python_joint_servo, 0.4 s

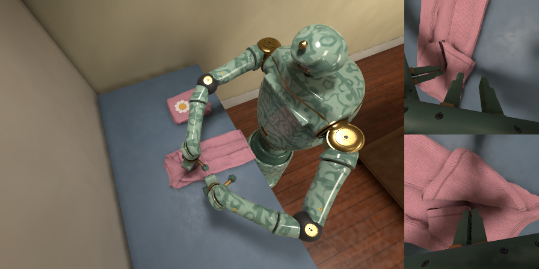R joints 96 -1 -110 58 117 -82 135, 573 11 38, 6 0 -100, 79 62 5, 3. L joints 76 42 -75 91 116 -81 66, 532 133 79, 0 -49 -87, -1 87 -49, 28. Torso joints 272. Base. Camera 625 317 971, -16 -43 -89, -92 39 -2
right.servo_j([1.670, -0.019, -1.913, 1.010, 2.046, -1.429, 2.357])
right.gripper.move(0.003)
left.servo_j([1.331, 0.725, -1.310, 1.591, 2.030, -1.405, 1.159])
left.gripper.move(0.028)
torso.move(0.272)
base.move(0.000, 0.000, 0.000)

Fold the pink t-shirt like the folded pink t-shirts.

right.servo_j([1.655, -0.030, -1.911, 0.981, 2.036, -1.422, 2.339])
right.gripper.move(0.006)
